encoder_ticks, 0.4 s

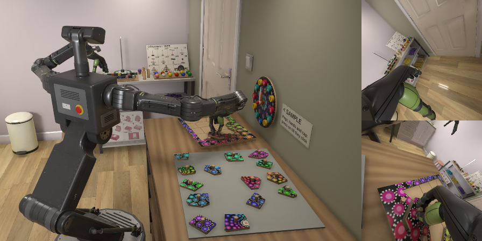R joints 77 85 -81 67 127 -93 -100, 360 -537 50, 0 0 -100, 15 99 0, 6, tips 15 35 124, 24 55 125, 6 56 126, -10 42 60, -22 40 54. L joints 88 67 -53 125 79 -99 53, 413 269 234, 0 0 -100, -100 0 0, 96, tips 15 12 123, 21 -106 124, 4 -106 125, -13 -107 122, -28 -104 102. Torso joints 365. Base. Camera -999 -1101 748, 80 45 -40, 49 -87 0
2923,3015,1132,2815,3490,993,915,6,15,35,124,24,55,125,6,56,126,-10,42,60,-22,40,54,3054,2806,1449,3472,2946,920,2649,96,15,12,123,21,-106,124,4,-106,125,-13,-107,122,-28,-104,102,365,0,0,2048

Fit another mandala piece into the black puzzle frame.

2908,3017,1126,2817,3502,1007,897,0,15,39,123,24,53,125,6,53,125,-10,42,60,-22,40,55,3054,2806,1449,3472,2946,920,2649,96,15,12,123,21,-106,124,4,-106,125,-13,-107,122,-28,-104,102,365,0,0,2048
